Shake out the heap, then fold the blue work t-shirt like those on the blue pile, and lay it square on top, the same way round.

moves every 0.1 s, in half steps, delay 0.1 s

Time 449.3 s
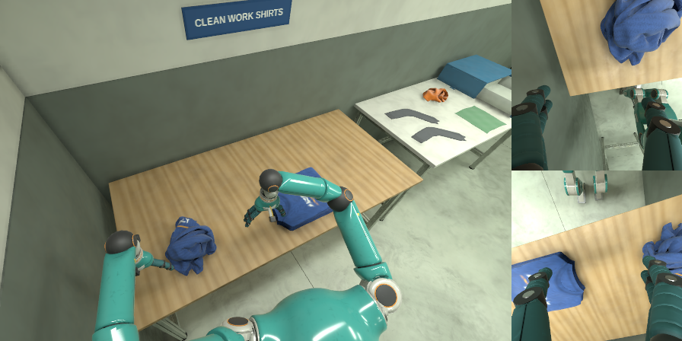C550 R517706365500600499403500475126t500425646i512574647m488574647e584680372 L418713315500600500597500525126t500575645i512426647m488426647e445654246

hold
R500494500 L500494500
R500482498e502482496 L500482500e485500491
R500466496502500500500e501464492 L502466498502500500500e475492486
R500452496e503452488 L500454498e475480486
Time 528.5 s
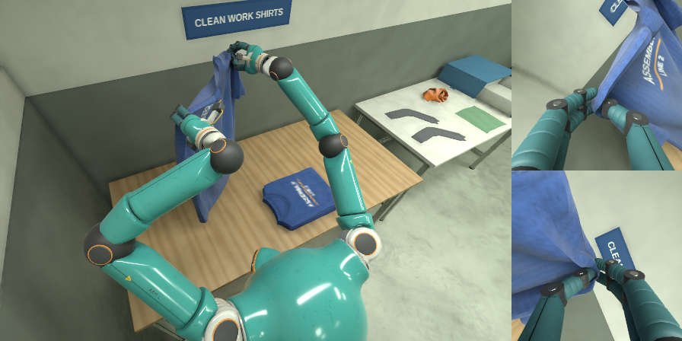C550 R482599471433515572518408536000t500491646i512503647m488504648e571637397 L454598379443521579557580520000t500506646i512495647m488496647e429621302

L500500500
hold
hold
hold
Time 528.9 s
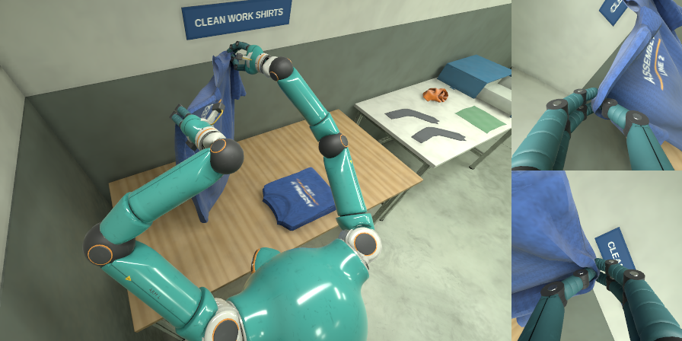C550 R482599471433515572518408536000t500491646i512503647m488504648e571637397 L454598379443521579557580520000t500506646i512495647m488496647e429621302

hold
hold
hold
hold
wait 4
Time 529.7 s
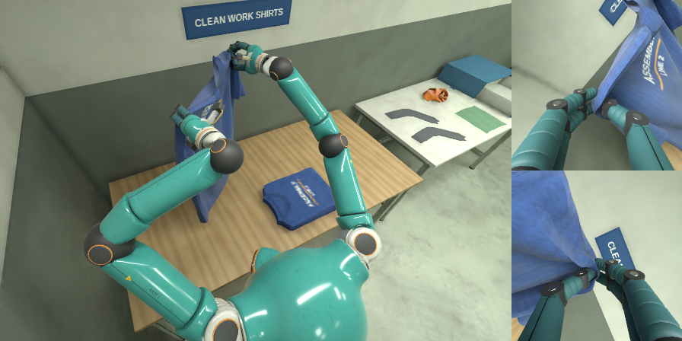C550 R482599471433515572518408536000t500491646i512503647m488504648e571637397 L454598379443521579557580520000t500506646i512495647m488496647e429621302

hold
hold
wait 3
B500500503
B500500510
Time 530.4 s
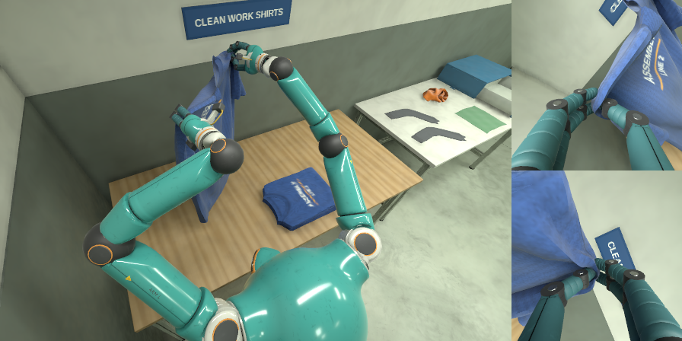C550 R482599471433515572518408536000t500491646i512503647m488504648e570637398 L454598379443521579557580520000t500506646i512495647m488496647e429621302

B500501521
B501502533
B501502544
B501502553
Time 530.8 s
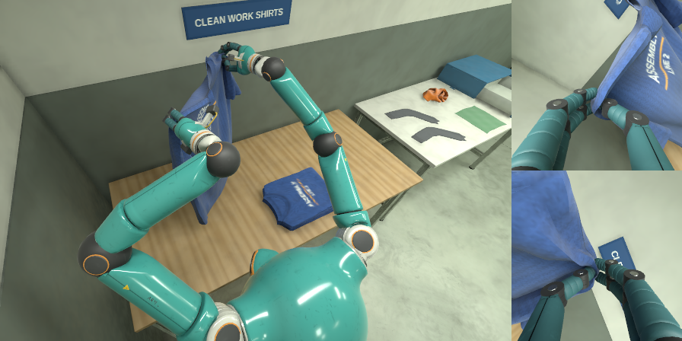C550 R469598466427515567516408537000t500491646i512503647m488504648e560637400 L447598373437521575555580524000t500506646i512495647m488496647e428621291

B501502561
B501502568
B501503573
B501503576
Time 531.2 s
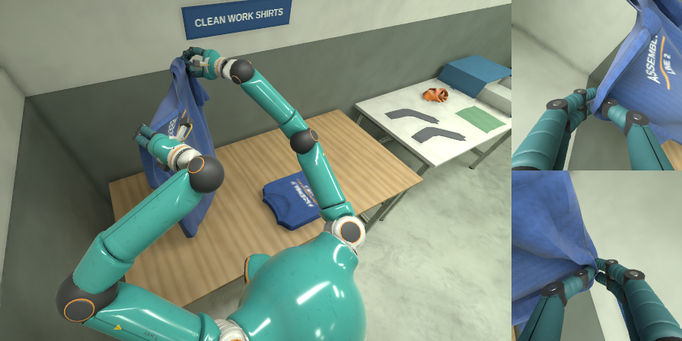C550 R435599450416515552508408539000t500491646i512503647m488504648e536637402 L432598353424521561549580534000t500506646i512495647m488496647e430621269

B501503578
R500500500 B502503578
B502503576
B501503572
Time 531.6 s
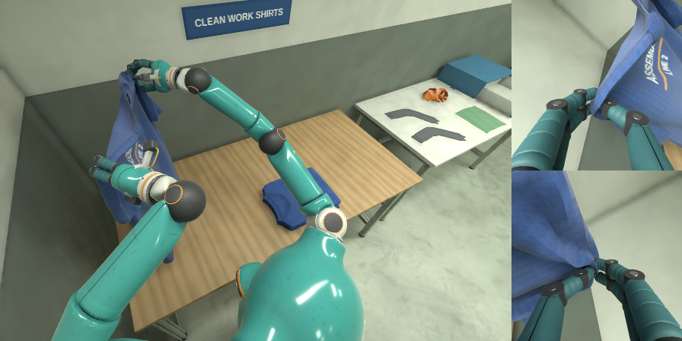C550 R400598421406515531499408540000t500491646i512503647m488504648e509637398 L419598326412521542540580545000t500506646i512495647m488496647e437621244

B501502567
B501502560
B501502552
B501502543
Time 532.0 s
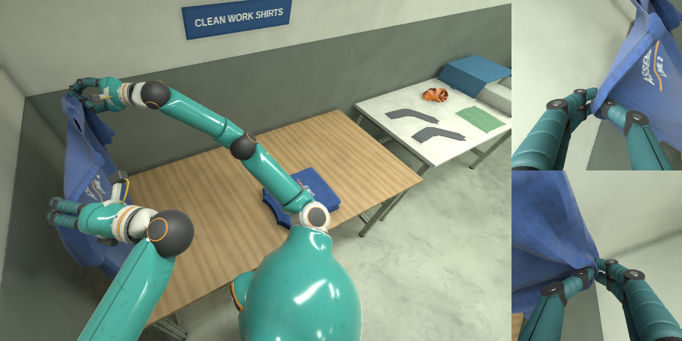C550 R376598391402515512491408539000t500491646i512503647m488504648e489637391 L414598302405521524530580552000t500506646i512495647m488496647e446621226

B501501532
B500501521
B500500509
hold
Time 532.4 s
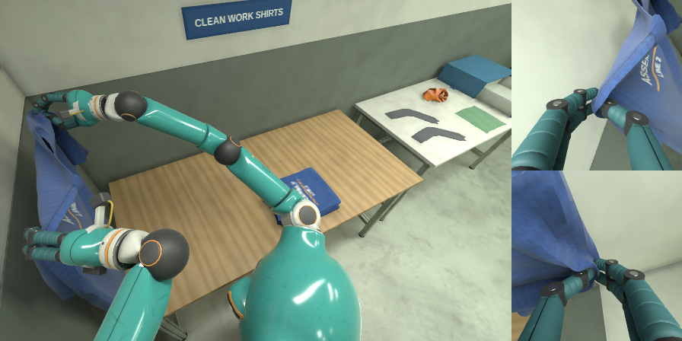C550 R367599376401515503488408538000t500491646i512503647m488504648e482637387 L413599291403521515526580554000t500505646i512495647m488496647e451621219

hold
hold
hold
hold
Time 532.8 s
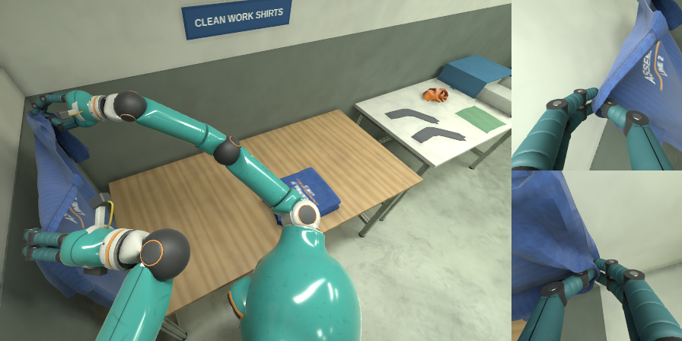C550 R368599377401515503488408538000t500491646i512503647m488504648e482637387 L413599292403521515526580554000t500505646i512495647m488496647e451621220

hold
hold
hold
hold
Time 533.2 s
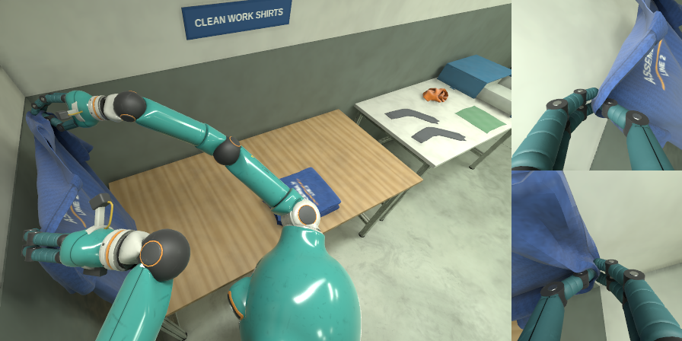C550 R368599376401515503488408538000t500491646i512503647m488504648e482637387 L413598291403521515526580554000t500505646i512495647m488496647e451621220

hold
hold
hold
hold
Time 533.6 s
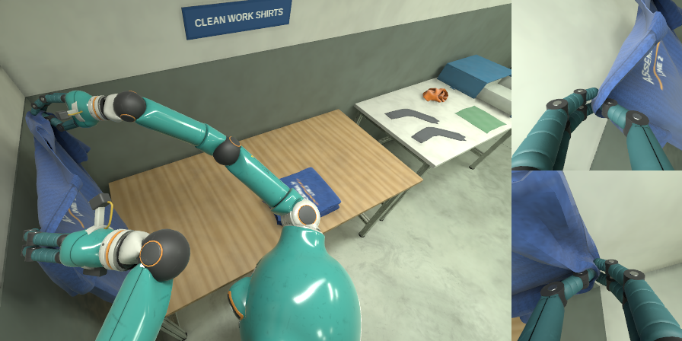C550 R368599376401515503488408538000t500491646i512503647m488504648e482637387 L413598291403521515526580554000t500505646i512495647m488496647e451621220

hold
hold
hold
hold
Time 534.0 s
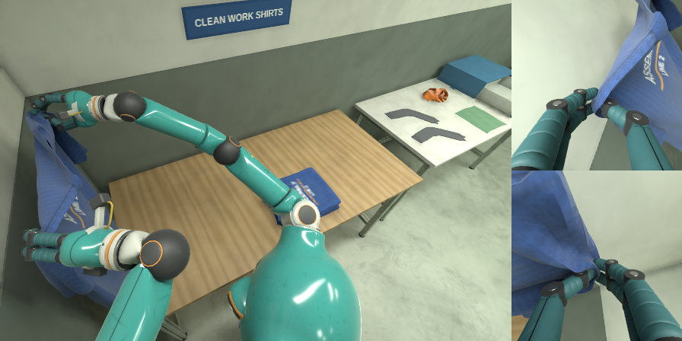C550 R368599376401515503488408538000t500491646i512503647m488504648e482637387 L413598291403521515526580554000t500505646i512495647m488496647e451621220

hold
hold
hold
hold
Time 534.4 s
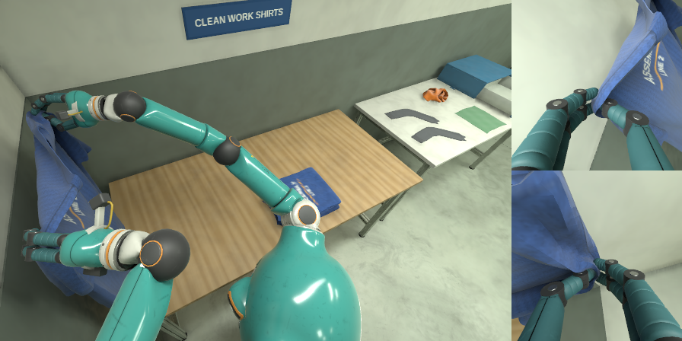C550 R368599376401515503488408538000t500491646i512503647m488504648e482637387 L413598291403521515526580554000t500505646i512495647m488496647e451621220

hold
hold
hold
hold
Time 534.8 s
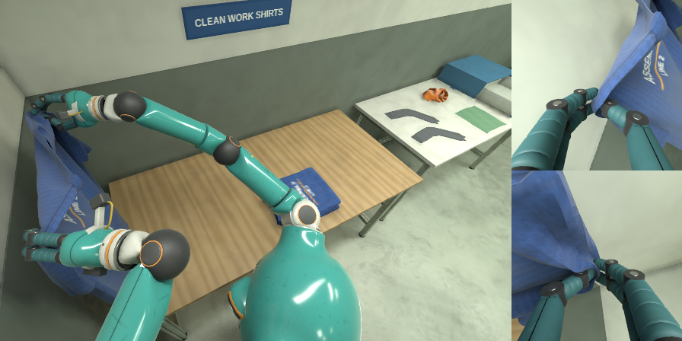C550 R368599376401515503488408538000t500491646i512503647m488504648e482637387 L413598291403521515526580554000t500505646i512495647m488496647e451621220

hold
hold
hold
hold
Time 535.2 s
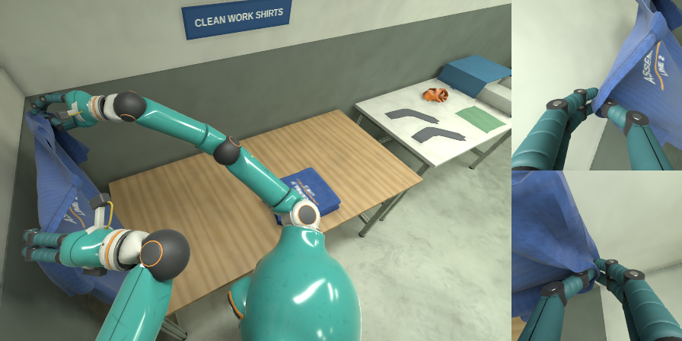C550 R368599376401515503488408538000t500491646i512503647m488504648e482637387 L413598291403521515526580554000t500505646i512495647m488496647e451621220

hold
hold
hold
hold
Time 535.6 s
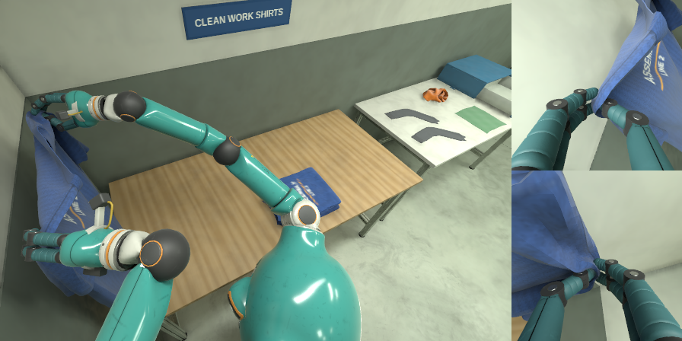C550 R368599376401515503488408538000t500491646i512503647m488504648e482637387 L413598291403521515526580554000t500505646i512495647m488496647e451621220

hold
hold
hold
hold
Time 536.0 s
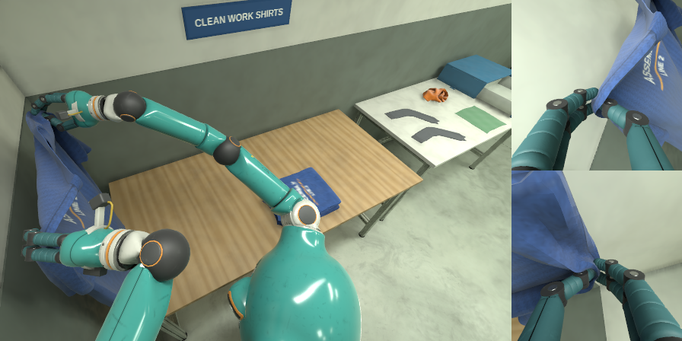C550 R368599376401515503488408538000t500491646i512503647m488504648e482637387 L413598291403521515526580554000t500505646i512495647m488496647e451621220

hold
hold
hold
hold
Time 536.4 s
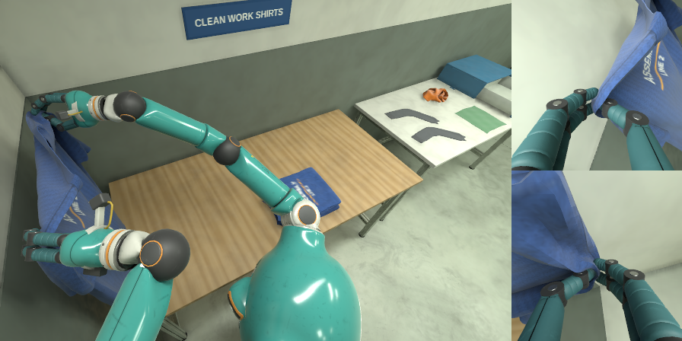C550 R368599376401515503488408538000t500491646i512503647m488504648e482637387 L413598291403521515526580554000t500505646i512495647m488496647e451621220

hold
hold
hold
hold
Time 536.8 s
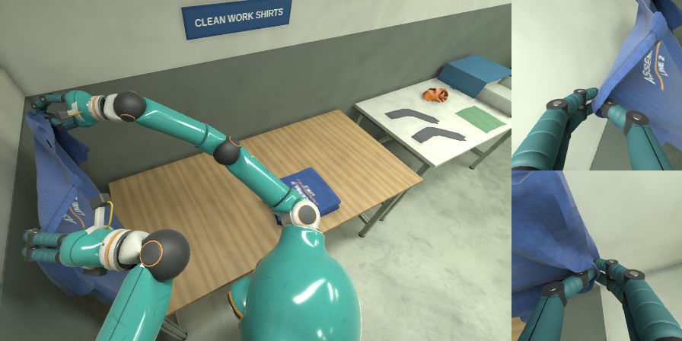C550 R368599376401515503488408538000t500491646i512503647m488504648e482637387 L413598291403521515526580554000t500505646i512495647m488496647e451621220

hold
hold
hold
hold
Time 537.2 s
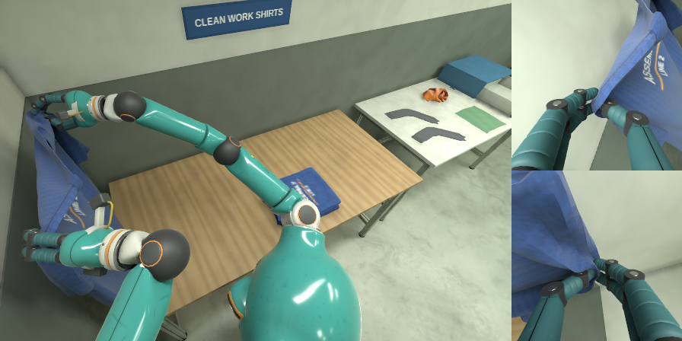C550 R368599376401515503488408538000t500491646i512503647m488504648e482637387 L413598291403521515526580554000t500505646i512495647m488496647e451621220

hold
hold
hold
hold
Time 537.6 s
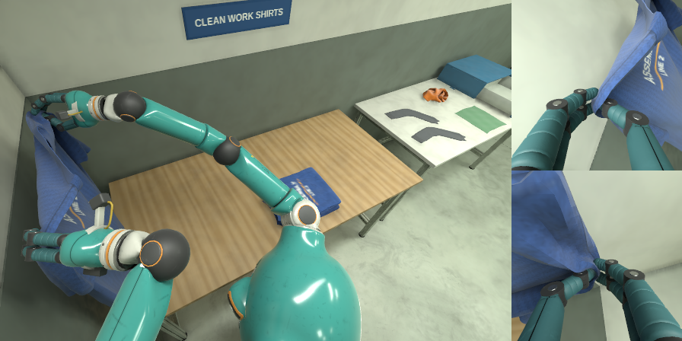C550 R368599376401515503488408538000t500491646i512503647m488504648e482637387 L413598291403521515526580554000t500505646i512495647m488496647e451621220

hold
hold
hold
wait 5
R500512500 L498512500e505498490
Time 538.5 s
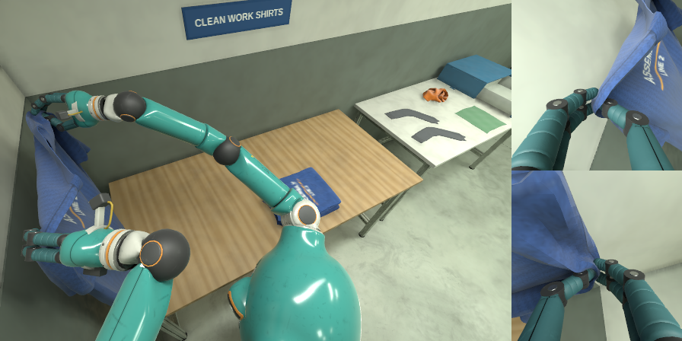C550 R368599376401515503488408538000t500491646i512503647m488504648e482637387 L413598291403521515526580554000t500505646i512495647m488496647e451621220

R498526502 L496526500500502498500e509498481
R496542506 L494542502e501506482
R495556508500502500500 L492556506498504496500
R497554512 L495556512500506494500
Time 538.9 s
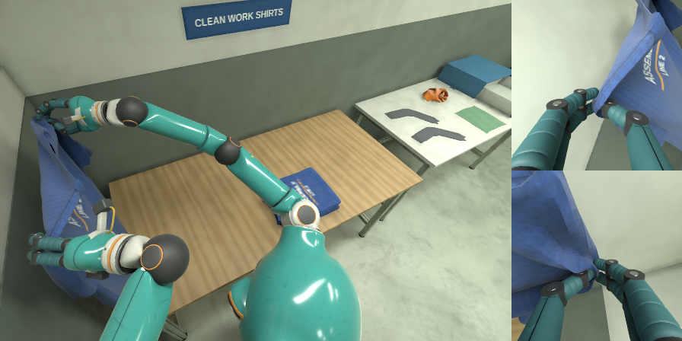C550 R367606377401515504488408538000t500491646i512503647m488504648e483643393 L412606292404522516527580554000t500505646i512495647m488496647e451622216

R497564520502500500500 L499562518501506492500
R510556531504500498500 L512554529503510490500
R525548543504500496500 L525548543503514488500
R537546552504500496500 L537544550505516488500
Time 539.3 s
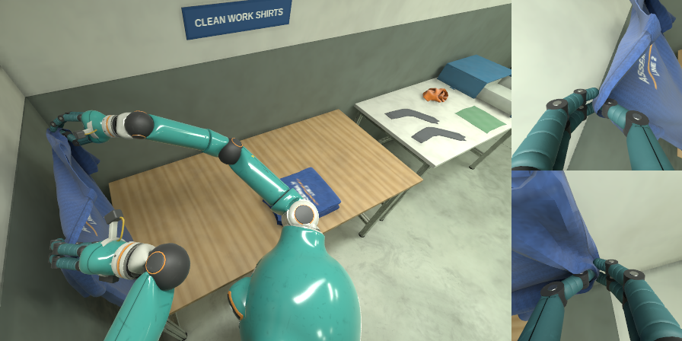C550 R369618382401515505488408537000t500491646i512503647m488504647e487651402 L413618297407528523536577553000t500505646i512495647m488496647e447626217

R543546553504498496500 L545542551505516488500
R545544547504500496500e551520553 L547544545503516486500
R545544541504502494500 L545544539503516486500
R546544537504502494500 L546544535501516486500
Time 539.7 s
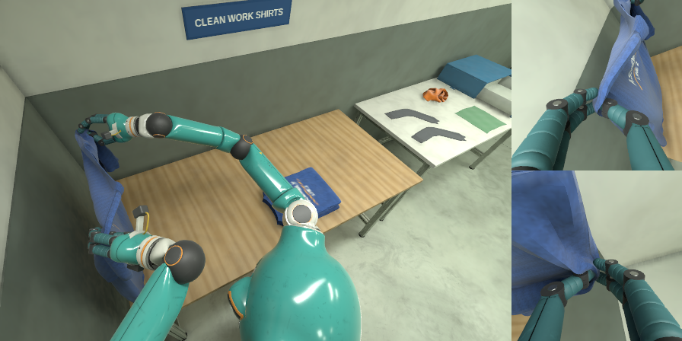C550 R378628393402518505485407534000t500491646i512503647m488504647e498656413 L423628308413535534549572550000t500505646i512495647m488496647e445627222

R546544535504500494500 L546544533501516486500
R548544535504502494500 L550542533501516486500
R550544535504502494500 L550542533501516486500
R552544531504502494500 L550544531501516486500
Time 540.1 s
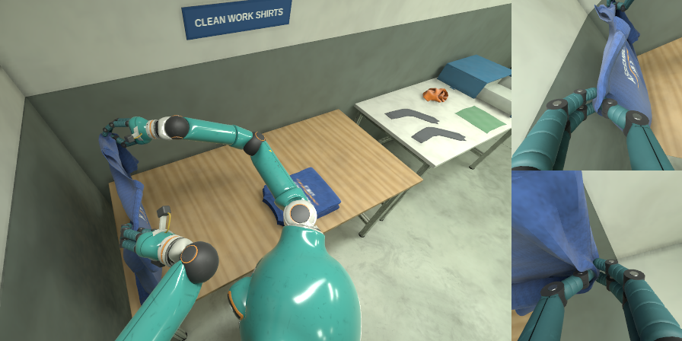C550 R389637401403522507481407532000t500491646i512503647m488504647e510660421 L433637315422543545561566544000t500505646i512495647m488496647e443629227

R550546529504502494500 L550546529499514486500
R548548529504502494500 L548548527499516486500
R546550529506504494500 L546548525499516486500
R544550525506504494500 L546550523499516486500
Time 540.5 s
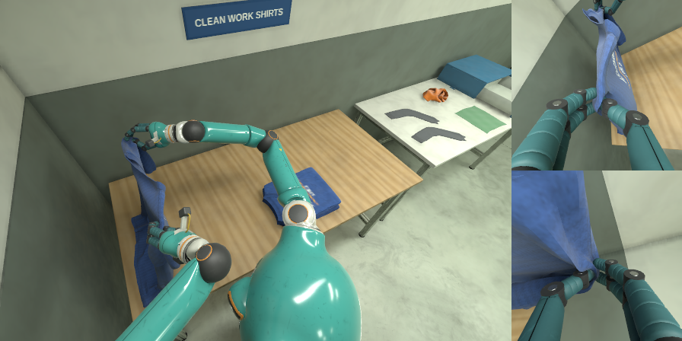C550 R400648408404526510478407530000t500491646i512503647m488504647e523662427 L444648322432551553572559536000t500505646i512495647m488496647e441631232

R544552523504504494500e555496513 L546552523497516486500
R544554525504506494500e557492510 L544552523497516484500e489516521
R544556525506506494500 L542554523497518484500e484530525
R542556523506504494500 L541554521497518486500e480538527
